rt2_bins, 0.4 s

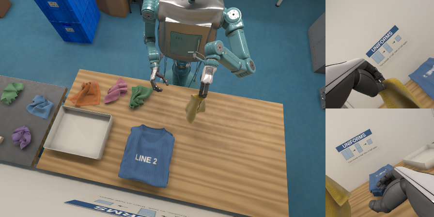R 445 -86 986, 52 80 -30, 84 -54 3, 41, tips 15 19 124, 21 75 125, 4 76 125. L 565 128 1197, 52 -1 -85, -85 1 -52, 0, tips 17 -43 123, 21 -58 126, 3 -58 125. Base. Camera 980 18 1982, -36 -8 -93, -19 98 -1

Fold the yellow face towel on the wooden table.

0 126 137 130 132 127 117 144 128 125 128 128 130 128 128 128 128 128 128 128 128 128 128 255 128 128 128 128 128 128 128 128 128 128 128 128
